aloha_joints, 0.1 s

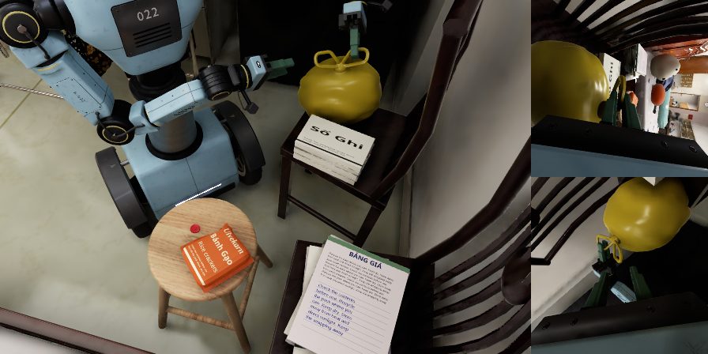R joints 10 -11 -64 104 -143 43 87, 202 307 696, 2 99 -16, -45 -13 -89, 37. L joints -53 38 64 115 114 -66 7, 255 503 701, 73 -46 -50, 20 -56 80, 10. Torso joints 20. Camera 874 -159 1387, -47 29 -83, 51 86 1
[-0.921, 0.669, 1.110, 2.004, 1.983, -1.158, 0.127, 0.09, 0.168, -0.194, -1.116, 1.819, -2.487, 0.751, 1.520, 0.34, 0.020]

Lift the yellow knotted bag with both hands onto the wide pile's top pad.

[-0.967, 0.521, 1.137, 2.158, 1.888, -1.044, 0.207, 0.07, 0.167, -0.193, -1.116, 1.821, -2.489, 0.752, 1.521, 0.34, 0.020]
